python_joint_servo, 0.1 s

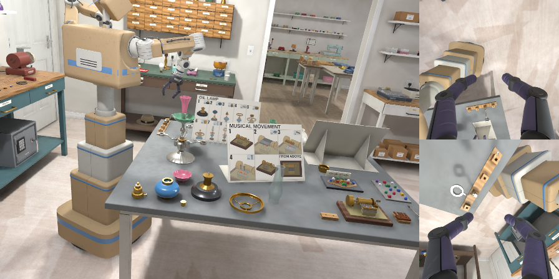R joints 109 43 -125 109 -52 21 10, 340 -236 236, -15 31 -94, -81 51 30, 56, tips 0 -37 146, 0 36 147. L joints 142 41 -121 129 -72 32 5, 303 285 391, 0 1 -100, 98 22 0, 45, tips 0 31 146, 0 -30 147. Torso joints 589. Base. Camera -1434 -1407 766, 84 40 -36, 46 -88 10
right.servo_j([1.894, 0.756, -2.183, 1.900, -0.901, 0.366, 0.171])
right.gripper.move(0.056)
right.move_thumb(0.000, -0.037, 0.146)
right.move_index(0.000, 0.036, 0.147)
left.servo_j([2.479, 0.724, -2.119, 2.247, -1.249, 0.560, 0.079])
left.gripper.move(0.045)
left.move_thumb(0.000, 0.031, 0.146)
left.move_index(0.000, -0.030, 0.147)
torso.move(0.589)
base.move(0.000, 0.000, 0.000)

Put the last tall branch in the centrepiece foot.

right.servo_j([1.814, 0.738, -2.185, 1.821, -0.845, 0.378, -0.187])
right.gripper.move(0.057)
left.servo_j([2.484, 0.723, -2.118, 2.245, -1.252, 0.567, 0.076])
left.gripper.move(0.046)
left.move_thumb(0.000, 0.032, 0.146)
left.move_index(0.000, -0.031, 0.147)
torso.move(0.587)
